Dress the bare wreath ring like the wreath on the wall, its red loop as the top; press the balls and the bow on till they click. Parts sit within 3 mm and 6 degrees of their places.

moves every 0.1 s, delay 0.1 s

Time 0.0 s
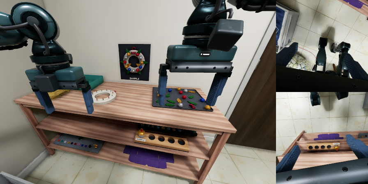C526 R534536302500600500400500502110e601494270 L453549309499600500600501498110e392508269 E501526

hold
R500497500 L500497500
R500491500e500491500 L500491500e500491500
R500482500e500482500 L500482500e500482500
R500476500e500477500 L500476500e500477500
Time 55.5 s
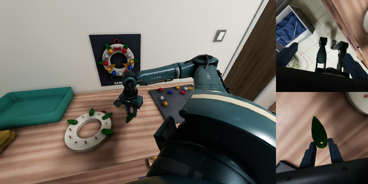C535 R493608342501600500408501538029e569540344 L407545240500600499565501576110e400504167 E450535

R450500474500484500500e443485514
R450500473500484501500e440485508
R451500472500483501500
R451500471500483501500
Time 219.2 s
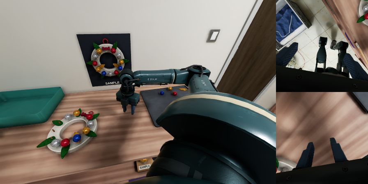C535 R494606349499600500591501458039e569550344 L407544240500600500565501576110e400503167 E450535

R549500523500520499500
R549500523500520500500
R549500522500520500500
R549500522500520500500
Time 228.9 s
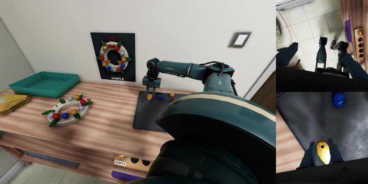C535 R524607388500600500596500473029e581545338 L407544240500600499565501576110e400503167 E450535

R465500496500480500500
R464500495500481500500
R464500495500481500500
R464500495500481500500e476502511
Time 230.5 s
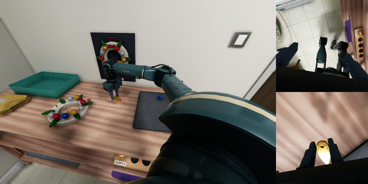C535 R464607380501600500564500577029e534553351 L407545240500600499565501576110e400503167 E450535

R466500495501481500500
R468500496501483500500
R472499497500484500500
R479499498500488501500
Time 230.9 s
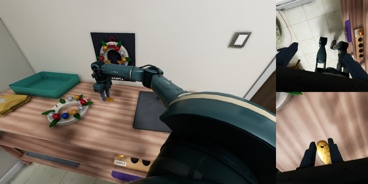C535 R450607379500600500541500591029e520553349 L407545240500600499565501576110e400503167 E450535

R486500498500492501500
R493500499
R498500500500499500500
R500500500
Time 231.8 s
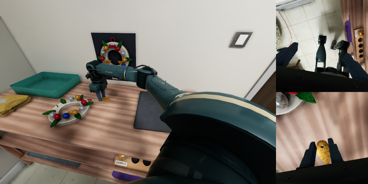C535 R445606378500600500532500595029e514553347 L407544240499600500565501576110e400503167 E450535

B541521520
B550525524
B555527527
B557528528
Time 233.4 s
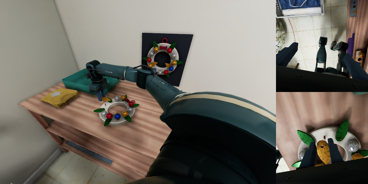C535 R445607378500600500532500595029e513553347 L407545240500600499565501576110e400503167 E450535

R504512502
R506524504500501500500
R505525503
R502516501
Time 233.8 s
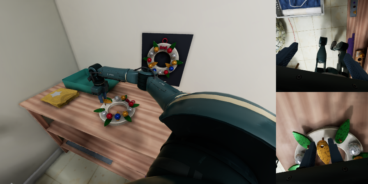C535 R447613379500600500532500595029e514555347 L407544240500600499565501576110e400503167 E450535

R500510500
R500508500
R500509500
R500511500
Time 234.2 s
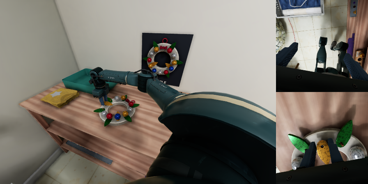C535 R447617379500600500532500595029e514557347 L407544240500600499565501576110e400503167 E450535

R500511500
R500509500
R500505500
hold
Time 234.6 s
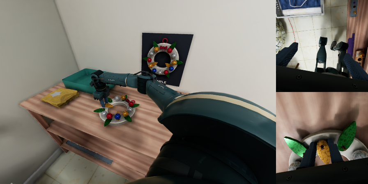C535 R447621379500600500533500595029e514559347 L407544240500600499565501576110e400503167 E450535

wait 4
R501500500
hold
hold
hold
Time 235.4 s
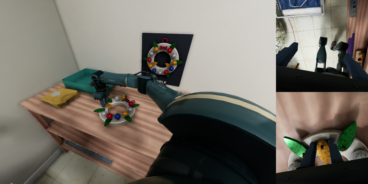C535 R447621379500600500532500595029e514559347 L407544240500600499565501576110e400503167 E450535

R500500500500500500506
hold
hold
hold
R500495500
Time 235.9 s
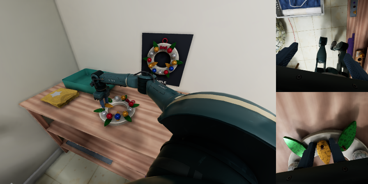C535 R447621379500600500532500595035e514559347 L407544240500600499565501576110e400503167 E450535

R500485500
R503475500500501500500
R508469500500503500500
R520472500500505500511
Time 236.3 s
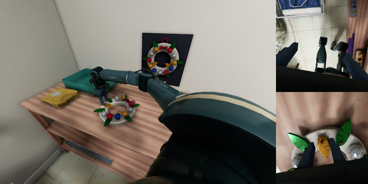C535 R448614379500600500533500594035e515557347 L407545240500600499565501576110e400503167 E450535

R537480499500506500500
R550490499499507500500
R555496499499507500500
R556499498500507499500
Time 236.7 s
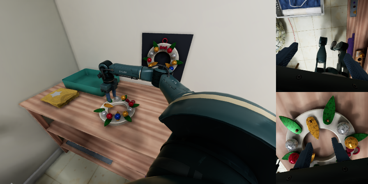C535 R464607379499600500542500591046e531553351 L407544240500600499565501576110e400503167 E450535

R555500498500507499500
R555500498499507500500
R555500499499507500500
R556501499500507500500
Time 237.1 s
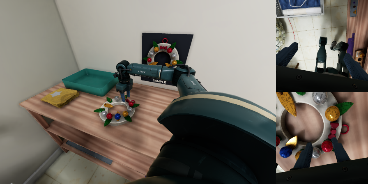C535 R488606378500600500551500586046e554552349 L407545240500600499565501576110e400503167 E450535

R556501499500507500500
R556500499499508500500
R555500498499508500500
R555500498500507499500
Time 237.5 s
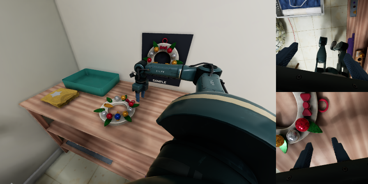C535 R511607377499600500560500580046e574548342 L407544240500600499565501576110e400503167 E450535

R555500498500507499500
R555500499500507500500
R555500499500507500500e530487471
R556500499500507500500e527488470
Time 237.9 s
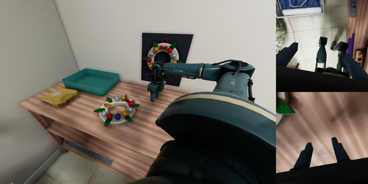C535 R535607376500600500568500573046e590541331 L407545240500600499565501576110e400503167 E450535

R555500499500507500500e523491472
R556500499500507499500e521490471
R555501498500507500500
R556501498499507500500
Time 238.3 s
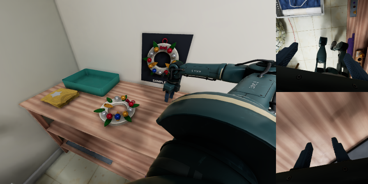C535 R558607376500600500575500566046e600537318 L407545240500600499565501576110e400503167 E450535

R555499499500507500500
R555500499500508499500
R555500498500508499500e509498481
R556500498500507500500
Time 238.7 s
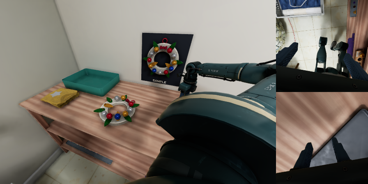C535 R581607375500600500582500557046e606533308 L407544240500600500565501576110e400503167 E450535

R555500498500507500500
R555500499500507499500
R555500499500507499500
R556501499500507500500e502506495
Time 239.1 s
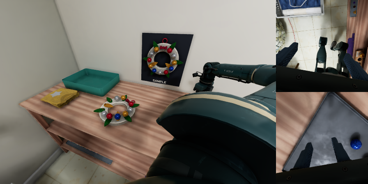C535 R604607374500600500587500548046e608533302 L407544240500600500565501576110e400503167 E450535

R555504498500507500500e501509501
R549508498500507500500e499510505
R541513499500507499500e498512509
R529516500500505499500
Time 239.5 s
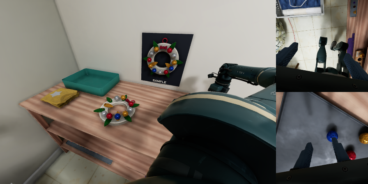C535 R626609373499600500592501539046e608535303 L407544240500600500565501576110e400503167 E450535

R515517500501503499500
R505512500501502499500
R501505500
hold
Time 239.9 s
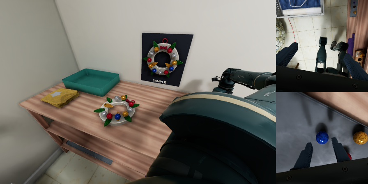C535 R632615373500600500594500535046e608540305 L407545240500600499565501576110e400503167 E450535

hold
hold
R501514500
R501528500
R501529501
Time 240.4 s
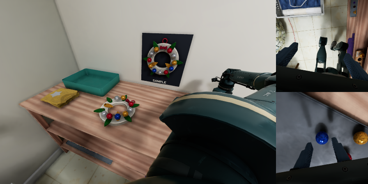C535 R633617373500600500594500535046e608541306 L407545240500600500565501576110e400503167 E450535

R500520501
R500509500
hold
R500500500
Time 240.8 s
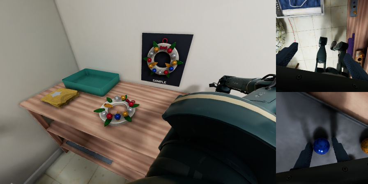C535 R633626373500600500594500535046e606545308 L407545240500600500565501576110e400503167 E450535

R500500500500500500481
hold
R500500500
hold
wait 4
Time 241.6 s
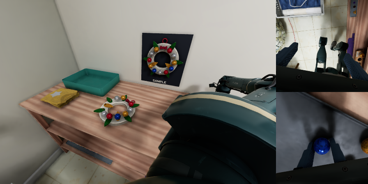C535 R633626373500600500594500535036e606545308 L407545240500600499565501576110e400503167 E450535

hold
hold
R500490500
R500480500
R497471499
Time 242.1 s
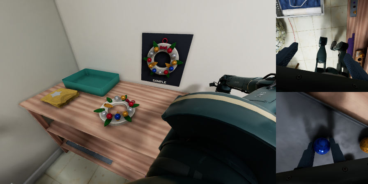C535 R633623373500600500594500535035e607544308 L407545240500600499565501576110e400503167 E450535

R493467499e504486489
R480467499499500500500e504485488
R467471498
R455480498
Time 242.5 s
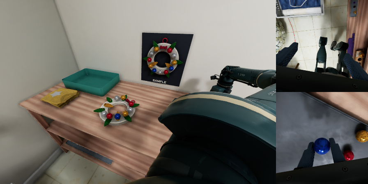C535 R627610373501600500594499535035e608538304 L407544240500600499565501576110e400503167 E450535

R448489498500501501500
R445496498
R445500498e499495500
R445501498e498499505
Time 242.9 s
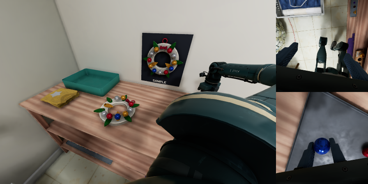C535 R605606372501600500594499534035e609531300 L407545240500600499565501576110e400503167 E450535

R444500497e497500508
R445500497e495499512
R445500497e494501515
R445500498e492503519
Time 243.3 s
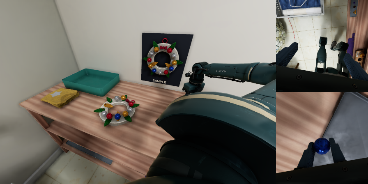C535 R582606371500600500594499534035e608531303 L407545240500600499565501576110e400503167 E450535

R444500498e491505521
R444500498e489506523
R444500497e486508526
R445501497499501500500e484510528
